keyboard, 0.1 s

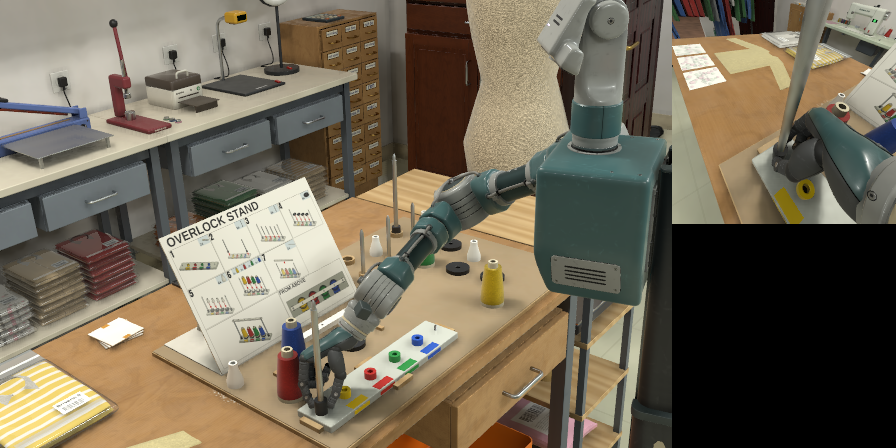R -79 891 1233, -6 88 -46, -99 0 12, 9, tips 15 29 124, 15 62 125, 6 43 74, -10 40 66, -21 39 59. Base. Camera 941, -2 40 92, 100 6 0

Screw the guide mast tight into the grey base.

> e1 x9 thumb 1 6 -5 index 2 -6 -6 middle 0 0 -2
